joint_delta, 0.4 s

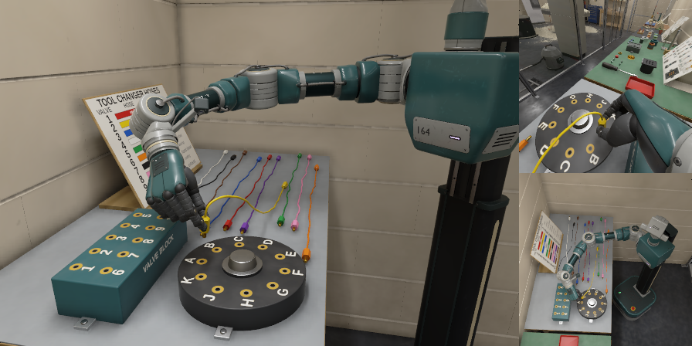R joints 87 29 -94 55 -44 69 146, 623 -51 119, -43 25 -87, 51 86 -1, 3, tips 16 34 124, 16 59 125, 7 45 63, -10 43 56, -22 42 51. Torso joints 695. Base. Camera 808 504 404, -45 -83 -32, -88 47 1

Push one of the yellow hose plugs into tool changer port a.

R453491509463527467520497t500513496i502487496m500500500r500500500l500500500 B500500500
